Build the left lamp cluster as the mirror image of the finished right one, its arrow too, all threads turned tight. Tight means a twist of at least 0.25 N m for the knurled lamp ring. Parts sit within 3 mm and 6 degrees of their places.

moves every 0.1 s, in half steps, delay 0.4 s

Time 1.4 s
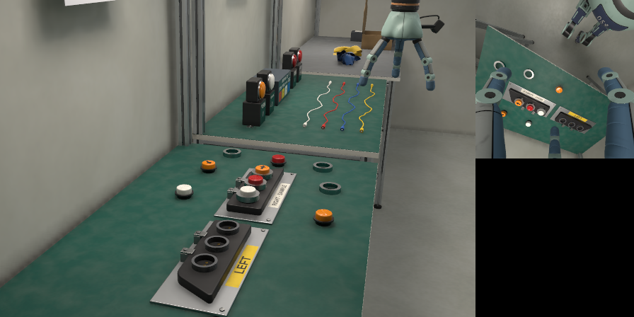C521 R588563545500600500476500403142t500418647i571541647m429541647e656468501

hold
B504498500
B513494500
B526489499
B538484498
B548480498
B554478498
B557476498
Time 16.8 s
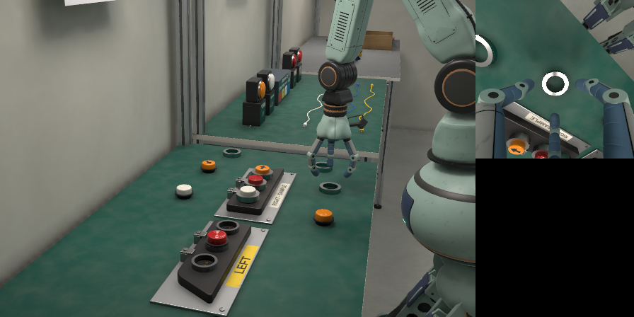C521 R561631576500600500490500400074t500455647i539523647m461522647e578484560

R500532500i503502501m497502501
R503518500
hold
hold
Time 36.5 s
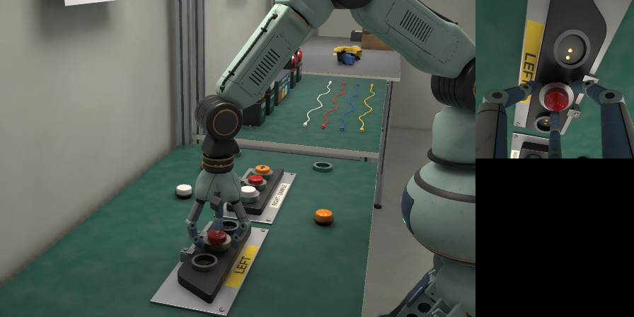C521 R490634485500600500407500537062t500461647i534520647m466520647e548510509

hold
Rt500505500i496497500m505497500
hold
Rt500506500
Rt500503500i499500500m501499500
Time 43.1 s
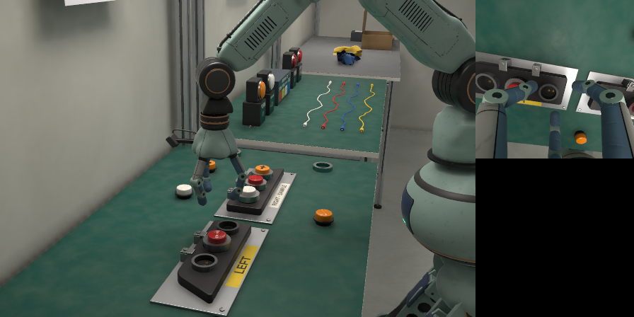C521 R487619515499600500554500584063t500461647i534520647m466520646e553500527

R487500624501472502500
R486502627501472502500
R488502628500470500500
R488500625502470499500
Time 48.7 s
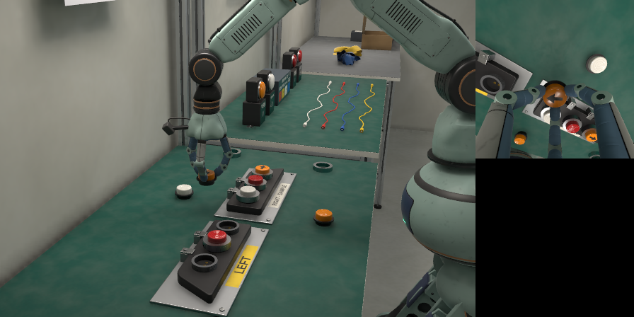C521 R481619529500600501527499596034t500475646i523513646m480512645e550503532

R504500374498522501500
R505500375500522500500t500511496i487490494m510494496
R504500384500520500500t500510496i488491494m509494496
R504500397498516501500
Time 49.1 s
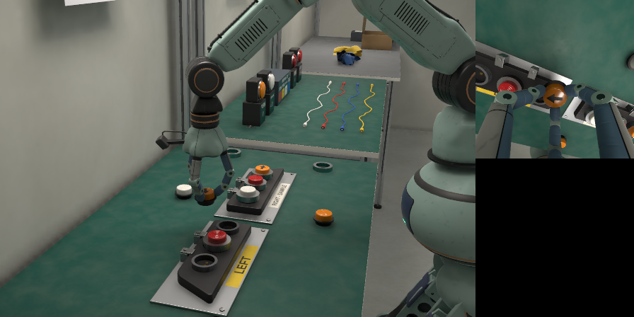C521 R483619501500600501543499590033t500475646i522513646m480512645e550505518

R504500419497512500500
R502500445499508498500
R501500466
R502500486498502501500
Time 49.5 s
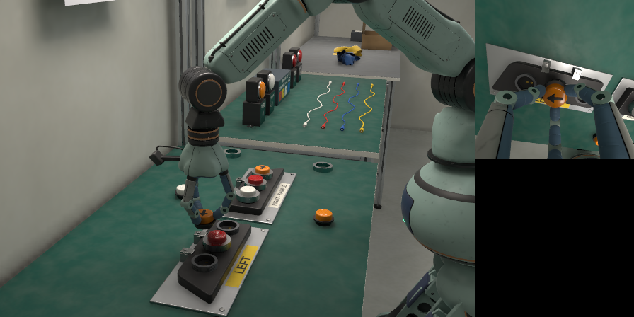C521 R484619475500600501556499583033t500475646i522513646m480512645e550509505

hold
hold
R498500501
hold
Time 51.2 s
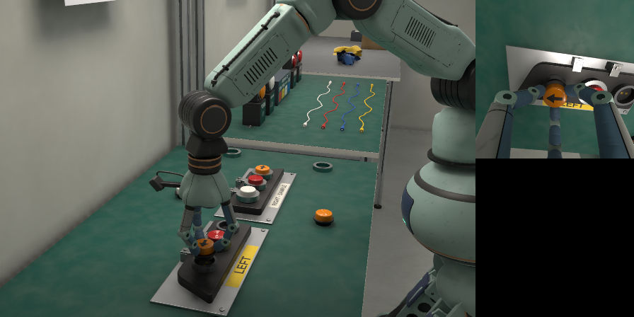C521 R485628467499600500561501579033t500475646i522513646m479512645e548515500

R500508500
R500508500
R500506500
R500504500
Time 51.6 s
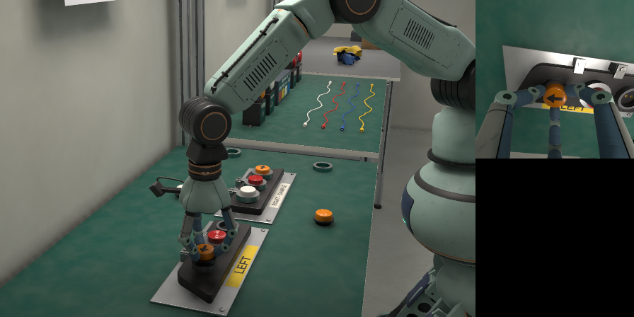C521 R485630467499600500561501579033t500475646i522513646m479512645e548516500

Ri489490494m508494496
hold
hold
hold
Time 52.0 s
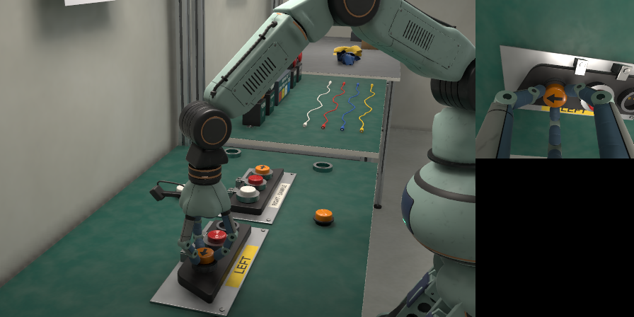C521 R485632467499600500561501579033t500475646i522513646m479512645e547517500

R500500500t500505498i494495497m504497498
Rt500501500i499500500m501500500
R500498500t500498500i502501500m498501500
Rt500496500i504502500m496502500
R500498500t500489500i509505500m490506500
R500494500t500489500i509505500m490506501
R500484500t500492500
R500474503
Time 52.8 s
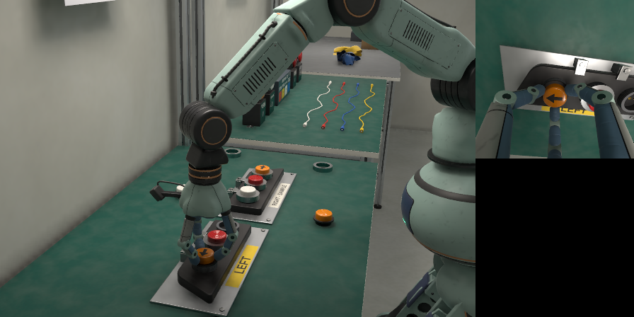C521 R485631467499600500561501579037t500473646i524514646m478513645e547517500

R495458519500498500500
R490448542499496498500
R483458575499492498500
R477476606500488500500
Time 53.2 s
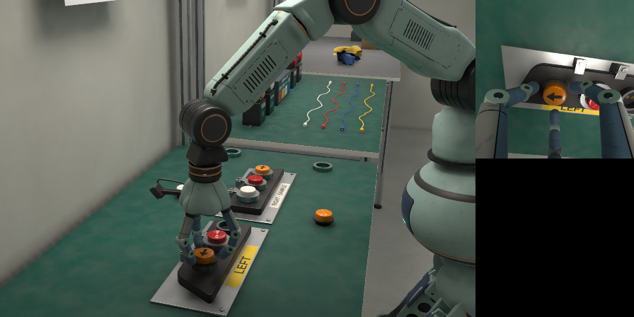C521 R485629467499600500561501579058t500462646i533518646m468518646e548515500

R473490619502486499500
R473496622502484499500
R473500622500484500500
R474500621500484500500
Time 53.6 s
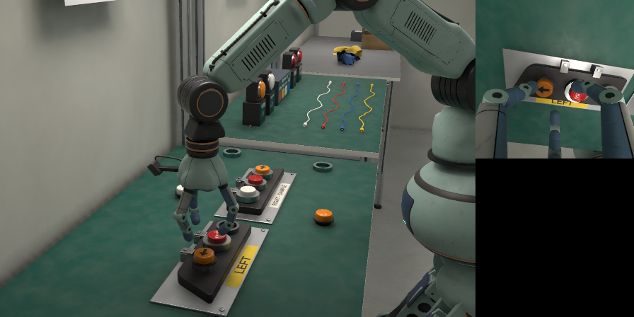C521 R482620479499600499557501582060t500462646i533519646m468519646e549509509

R473500622502484499500
R473500622502482499500
R474500621500482500500
R473500622501484502500
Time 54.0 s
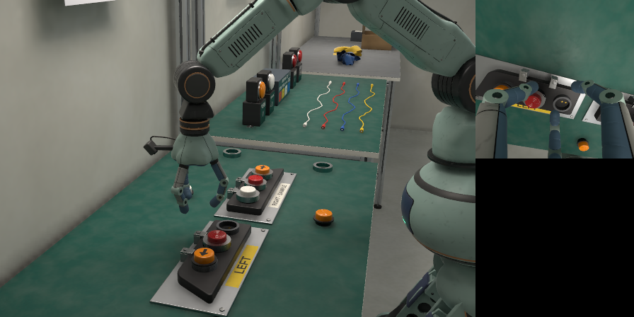C521 R476619505499600499548501588060t500462646i533519646m468519646e547508522

R474504621503484500500
R476508617502484499500
R478514600500484500500
R481522582500486500500
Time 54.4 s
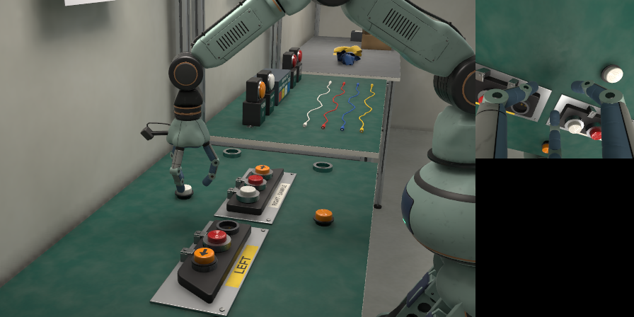C521 R470619535500600499534501594060t500462646i533519646m468519646e544512535

R489528553501490502500
R494528528501494502500
R498518510
hold
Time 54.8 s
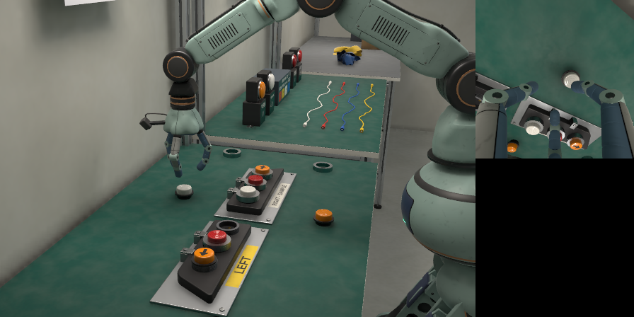C521 R465622557501600499523501597060t500462646i533519646m468519646e541520545

hold
hold
hold
R503512500t500501500i498499500m502499500
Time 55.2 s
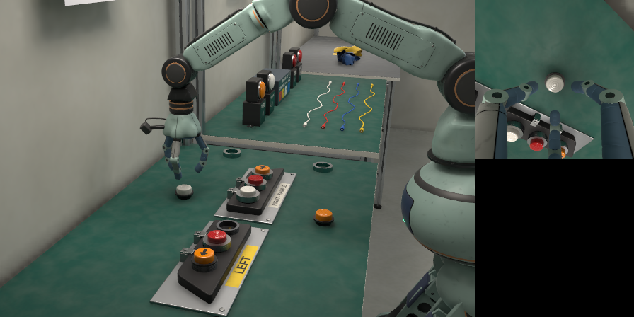C521 R464626561500600500520500598060t500462646i533519646m468519646e540523547

R506526501t500507499i491495499m509495498
R506538501t500502500i497499500m503498500
R504544499t500509498i490495497m510494497
R503544500t500499501i502501501m497501501
R502534499t500499501i502501501m497502501
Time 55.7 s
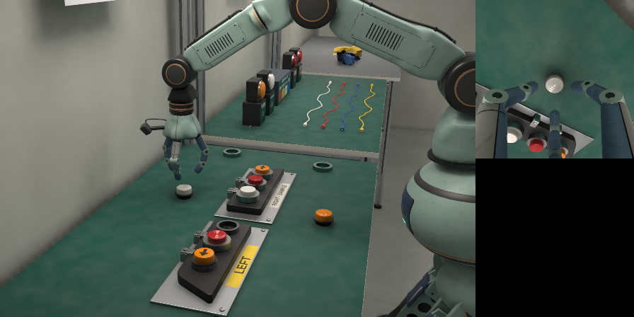C521 R465628561500600500520500598058t500462646i533518646m468518646e539524548

R500516500
hold
hold
R500500500
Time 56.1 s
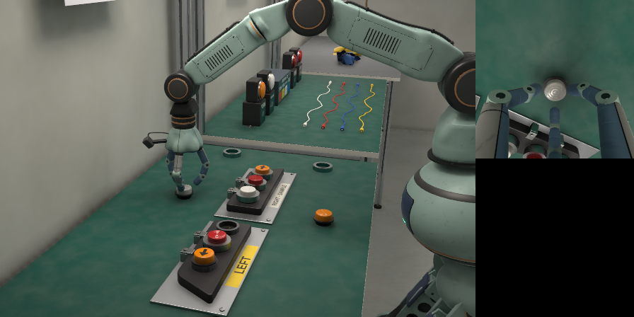C521 R465637561500600500521500598048t500467646i528516646m473516646e538528548

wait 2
Rt500512500i490494500m510494500
hold
Rt500513500i490494500m510494500
Rt500502499i497498499m503498499
Rt500507496i491494495m507496496
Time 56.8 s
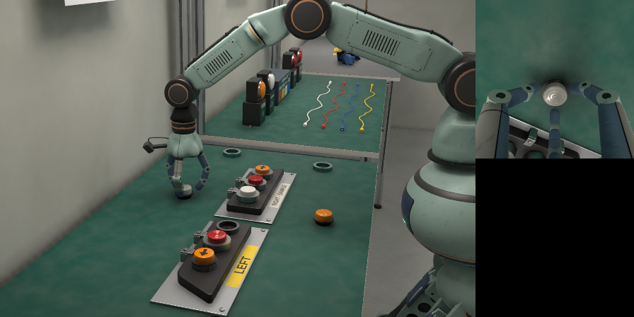C521 R465638561500600500521500598049t500467647i528516647m472517647e538529548

Rt500510494i486491492m511493493
R500492500i487491493m511494494
R500478500m510495495
R502458496m510496496
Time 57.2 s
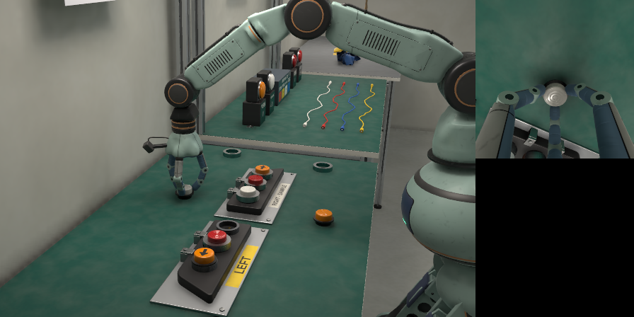C521 R465638561500600500520500598034t500475647i523514647m479512646e538529548

R505438491500496500500
R515430470500490500500
R531434439502486499500
R543454414502482499500
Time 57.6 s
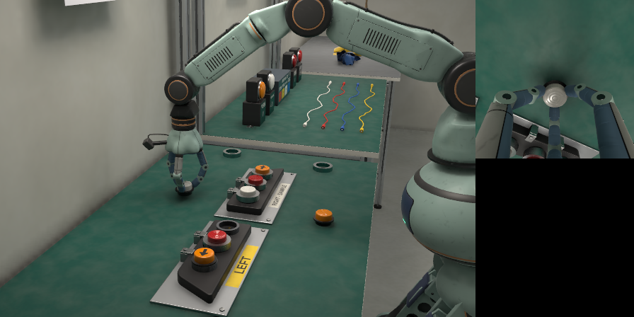C521 R466632560500600500520500598034t500475646i522514646m480511645e539526548

R552474399500478500500t500510496i487490494m511495496
R556492394499478498500i489490494m509496496
R554498392499478498500i488489493m511495495
R554500395499478498500t500512495i485488492m513494494
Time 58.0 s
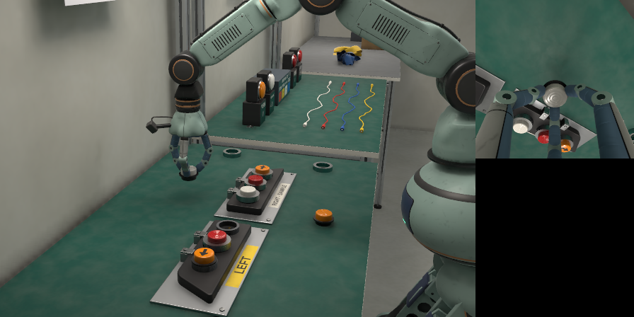C521 R471620549500600501511499599034t500475646i522514646m480512645e545512541

R554500398499478498500t500514494i483488491m514493493
R549500404499478498500t500512495i485489492m512494495
R543498416500480500500t500514494i483488491m513493494
R534500434500482500500i482487490m514492493
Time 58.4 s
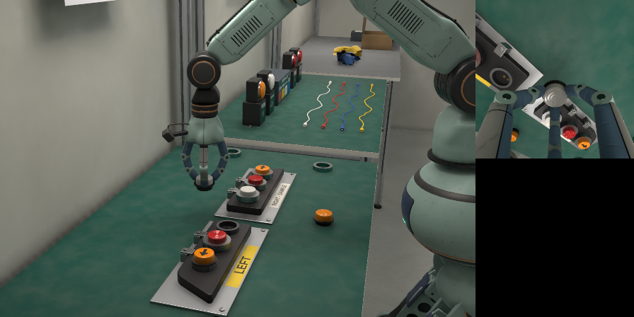C521 R483619526500600501494499600033t500475646i523513646m480512645e551502530

R524500453499488498500t500510497i488490495m508496497
R513500474499494498500
R505500491i488490494
Rt500510496
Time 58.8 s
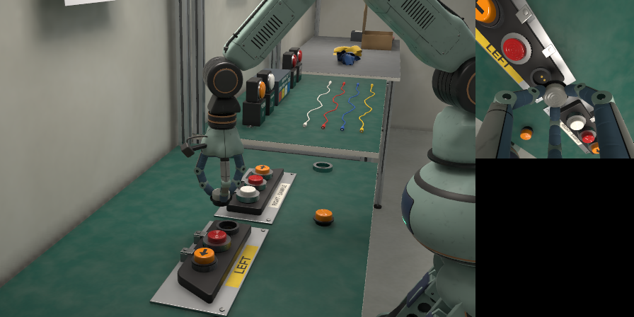C521 R493619507499600501479499598033t500475646i523513646m480512645e556498522

hold
hold
hold
R500508500
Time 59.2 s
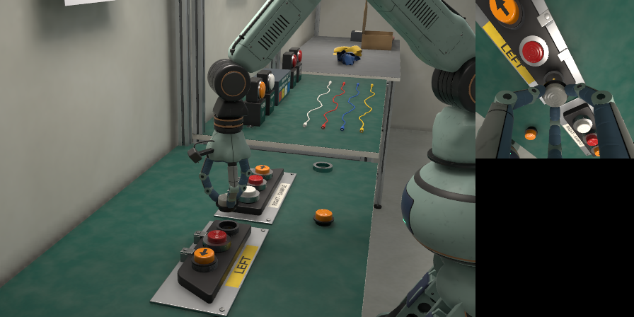C521 R495619504500600501476499597034t500475646i523513646m480512645e556497520

R502516499498500501500
R502524499
R502530499497500503500
R503530500
R503526500498500501500
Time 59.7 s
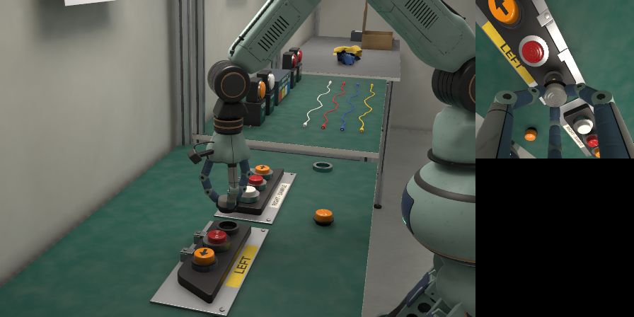C521 R495621504500600500476500597034t500475646i523513646m480512645e555498520

R500520500
R500512500
R500510500
R500510500
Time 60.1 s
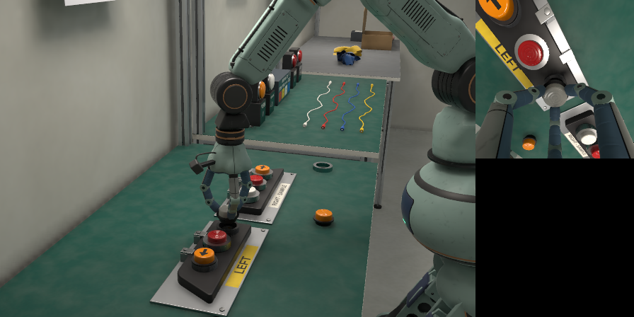C521 R495628504499600498476501597034t500475646i523513646m480512645e553501520

R500510500
R500508500
R500508500
R500506500
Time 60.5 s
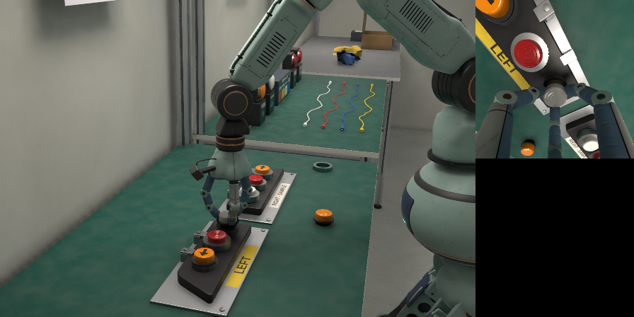C521 R495630504499600498476501597034t500475646i523513646m480512645e552502520

R500504500
Rm507495497
hold
hold
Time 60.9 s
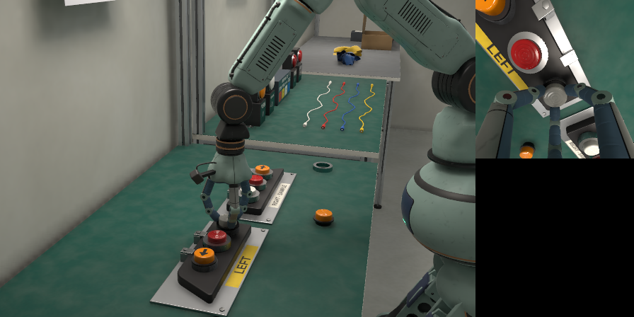C521 R495631504498600498476501597034t500475646i523513646m480512645e551503520

hold
Rt500505498i494495497m504498499
R500498500t500501500i500500501m501500500
Rt500498500i502501500m498501500
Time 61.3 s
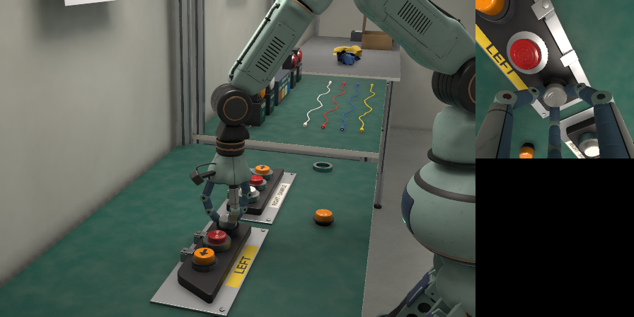C521 R495632504498600498476501597034t500474646i523513646m480511645e551503520

R500498500t500496500i503502500m496502500
R500496500t500489499i509505499m490506500
R500494500t500481500i516509500m483510501
R500486500t500485500i513507500
R503474503
R510458515500498500500
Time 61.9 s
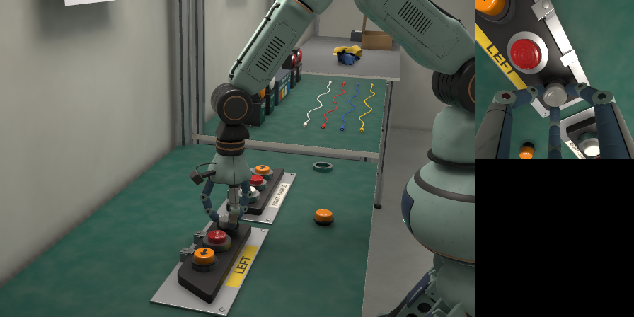C521 R495631504498600498476501597043t500470646i526515646m476514645e551503520

R519450533500496500500
R537458562500490500500
R552474587500486500500
R560488600502482499500
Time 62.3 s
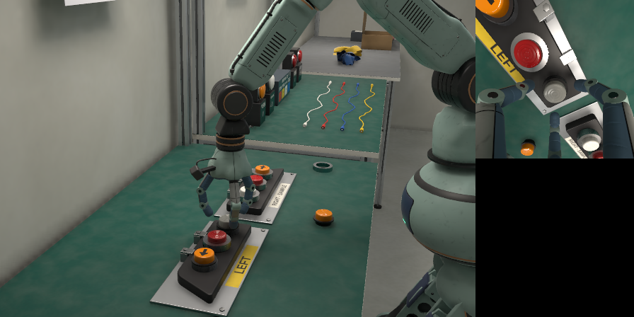C521 R496627504498600498476501597073t500455646i539522646m462522646e554499521

R561496605502478499500
R560500603502474499500
R563500604502474499500
R563500604502474499500
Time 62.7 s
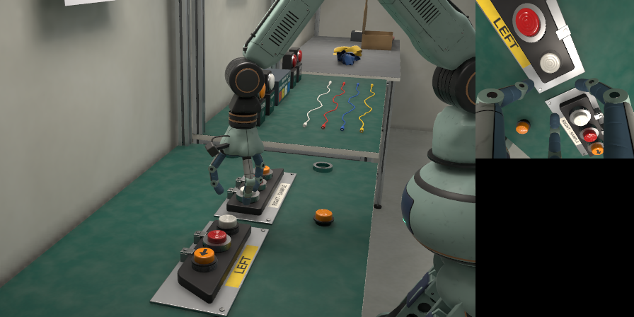C521 R504619519498600498468501595074t500455646i539522646m461522646e563490530

R563500604502474499500
R563500604502474499500
R561500605502474499500
R561500605502474499500
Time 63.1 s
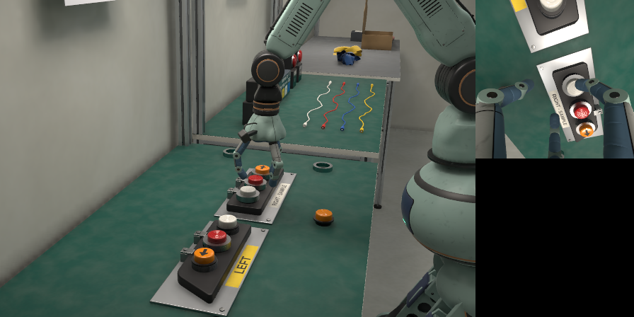C521 R519619545498600498449501586074t500455646i539522646m461522646e570485540

R561500605502474499500
R561502605503474497500
R561502605503474497500
R560500603502474499500
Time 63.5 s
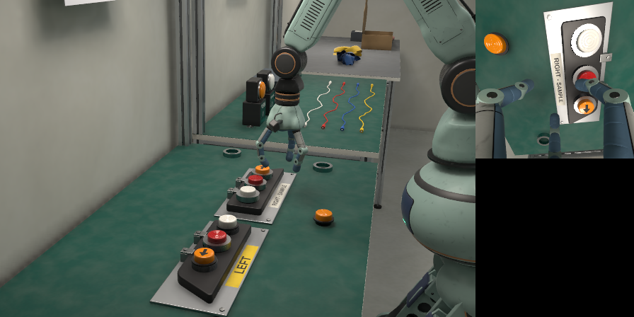C521 R533619568499600498433501574074t500455646i539522646m461522646e576483550

R561500605503474500500
R560508603503474500500
R557516600502474499500
R547528580502478499500
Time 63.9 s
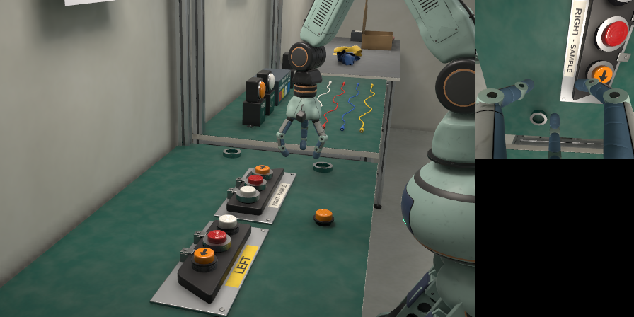C521 R546619590499600499420500560074t500455646i539522646m461522646e581483560

R536540561503484497500
R520542538503488497500
R507534518502492499500
R501520504
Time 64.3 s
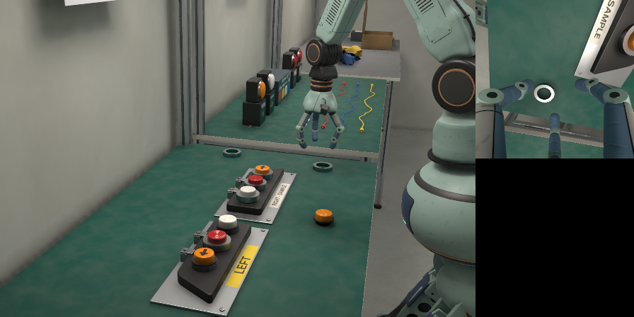C521 R557621609499600499411500546074t500455646i539522646m461522646e585486572

hold
hold
hold
hold
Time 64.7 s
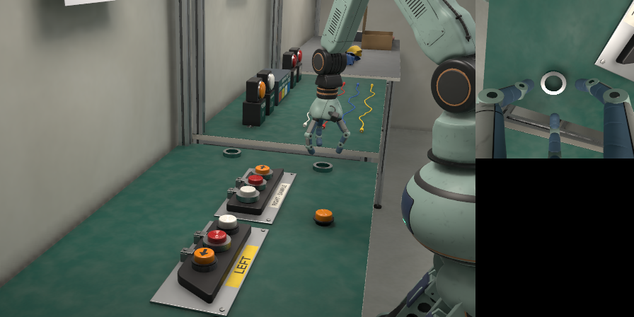C521 R561629616500600500408500538074t500455646i539522646m461522646e583491578

R501512502t500502500i497499500m503498500
R505526503t500508499i490495499m510494499
R505540503t500503500i496498500m504498500
R504548502t500510499i488493498m512493498
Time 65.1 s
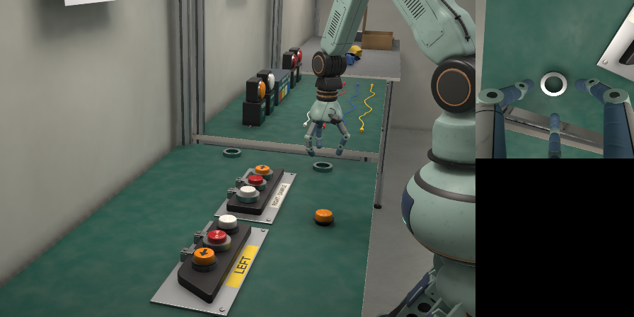C521 R561630616500600500408500538074t500455646i539522646m461522646e583491578

R501544502t500498501i503502501m496502501
R500534500m495503501
R500518500i507504501
hold
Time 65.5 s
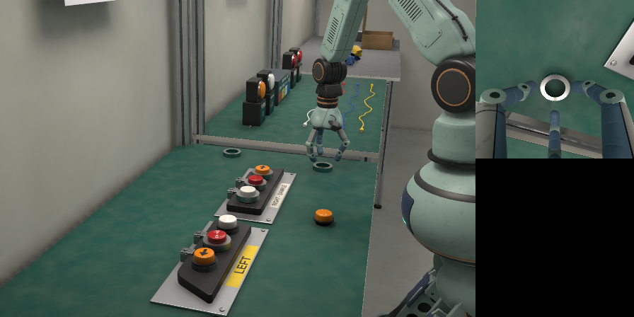C521 R562639616500600500408500538056t500462646i531518645m470517646e580496583

Rt500499500
hold
hold
Rt500512500i490494500m510494500
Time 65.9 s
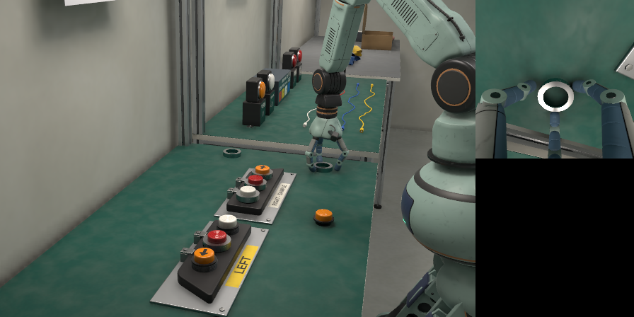C521 R562642616500600500408500538068t500458647i537521646m464521647e578500585

hold
Rt500511500i490494500
Rt500503498i494497498m505497498
Rt500510496i486491495m513493495
Rt500516493i478487490m521488490
R500492500t500517494i479487491
R500476500m520489492
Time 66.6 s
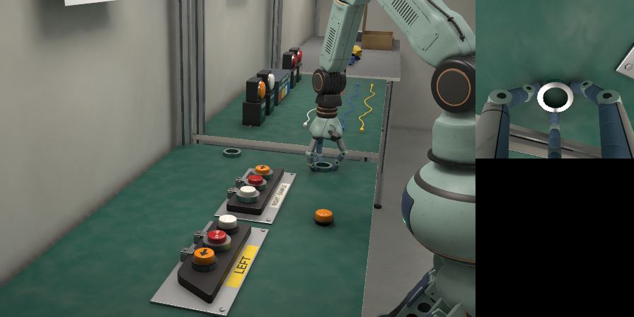C521 R562642616500600500408500538054t500466647i531518647m470517647e578500585

R497454497500496500500
R497434493500490500500
R487420477498474501500m519490492
R471418451498456501500
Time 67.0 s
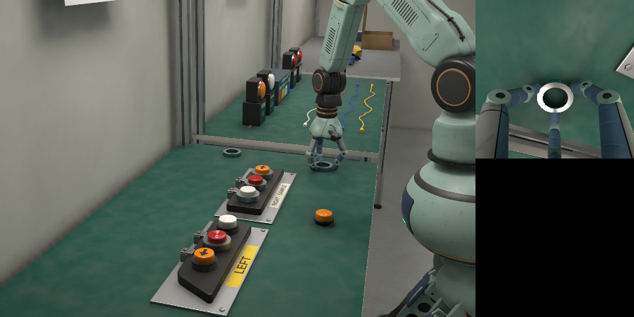C521 R562640616500600500408500538051t500467646i530518646m471516646e579498584

R454432427500436500500
R443460407499416498500
R437484396499404498500
R436496395497402500500
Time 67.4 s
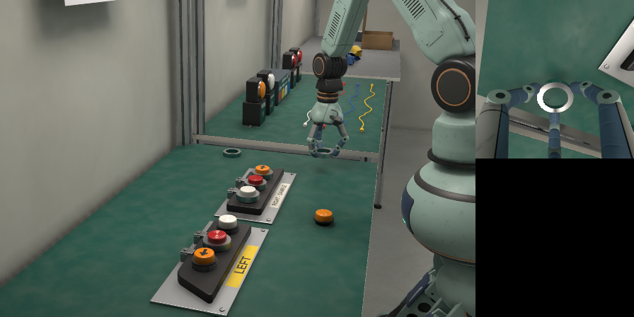C521 R559624611499600500402499520051t500467646i530517646m471516646e584487572

R435500393498400501500
R436502395498400501500
R435502393498398501500i480486491
R435500393497398500500
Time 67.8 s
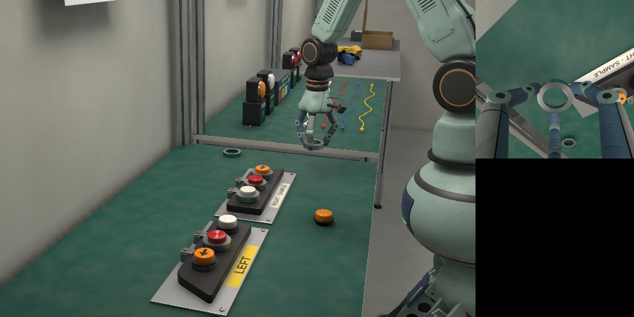C521 R546618589501600500411501454051t500467646i530517646m471516646e581482559

R433500395497400500500
R433502395498400501500
R433502395498400501500
R435500393497400500500
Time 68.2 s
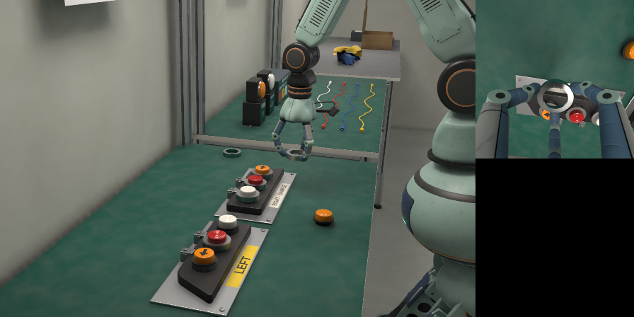C521 R532618566501600501467501406051t500467646i531517646m472516646e576483549

R435502393497400500500
R436502395498400501500
R435502393498400501500
R434500396497402500500
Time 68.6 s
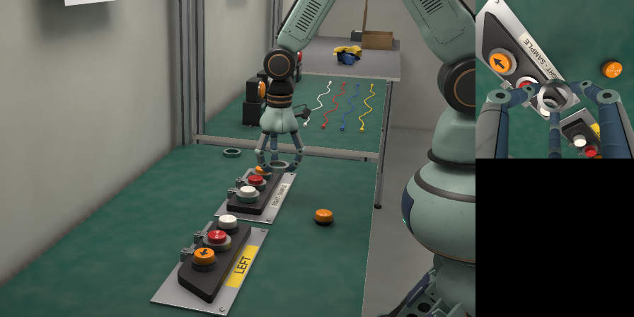C521 R520618546501600501532501405051t500467646i531517646m472516646e569486539

R441500404497412500500
R448500416496426501500
R460500435498446501500
R471500454498466501500
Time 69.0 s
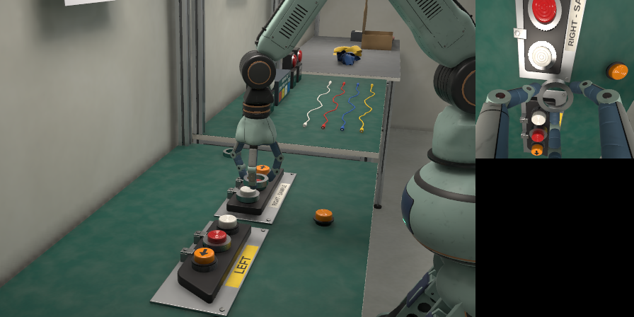C521 R506618523501600501588500453051t500467646i531517646m472516646e562491528

R483502473498482501500
R494500489498492501500
R499500498
hold
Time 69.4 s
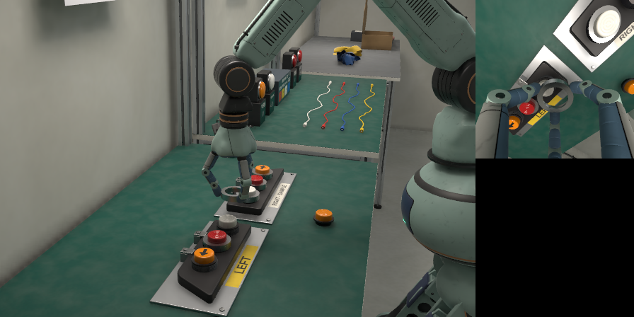C521 R495618505501600501600499503051t500467646i531517646m472516646e557496521

hold
hold
R499510498
R499522496
